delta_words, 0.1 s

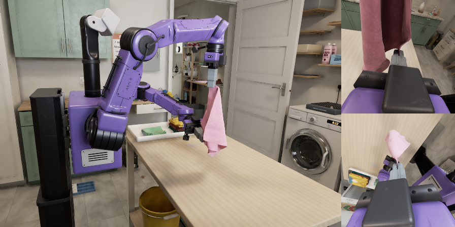R 165 110 928, -2 100 3, -47 2 -88, 2. L 146 338 932, 30 25 -92, -95 0 -31, 2. Base. Camera 1357, 1 24 97, 100 -2 0

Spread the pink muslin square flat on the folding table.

R left 3 down 6 near 5 tipaway 6 cw 6 tipleft 4 close 2 L left 14 up 9 away 29 tipaway 6 ccw 1 tipleft 2 close 2 B500500500
